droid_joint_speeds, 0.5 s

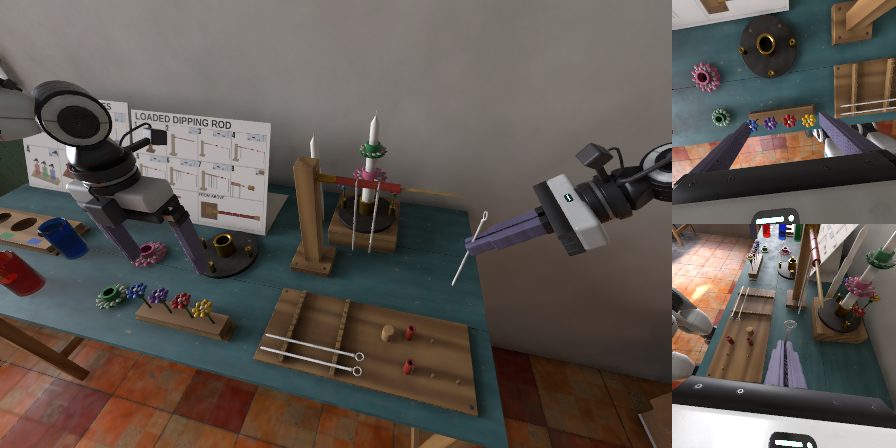R joints 78 49 -79 77 -56 71 -66, 540 -154 180, 0 71 -70, 100 -4 -4, 3. L joints -30 117 21 112 108 -71 31, 395 383 171, 0 0 -100, 0 -100 0, 128. Torso joints 388. Base. Camera 151 18 554, 71 16 -68, 22 -98 0

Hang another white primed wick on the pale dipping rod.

[0.05, -0.31, 0.02, -0.48, -0.01, 0.14, -0.20, 1.00, 0.00, 0.00, 0.00, 0.00, 0.00, 0.00, 0.00, 0.00, 0.000, 0.000, 0.000, 0.000]
